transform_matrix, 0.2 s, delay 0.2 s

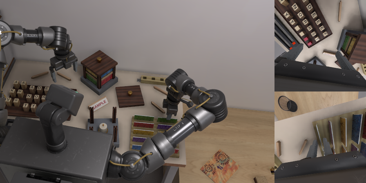R 509 -400 63, 0 0 -100, -100 -10 0, 20. L 540 150 201, 0 0 -100, 78 -62 0, 110. Base. Camera -410 -260 1266, 65 3 -76, 15 -98 10
right matrix: 0.097 -0.995 0.000 0.509 -0.995 -0.097 -0.001 -0.400 0.001 0.000 -1.000 0.063; gripper: 0.020
left matrix: 0.625 0.781 -0.002 0.540 0.781 -0.625 -0.003 0.150 -0.004 0.000 -1.000 0.201; gripper: 0.110
base: 0.000 0.000 0.000

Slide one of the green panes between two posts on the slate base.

right matrix: 0.097 -0.995 0.002 0.509 -0.995 -0.097 -0.001 -0.400 0.001 -0.002 -1.000 0.051
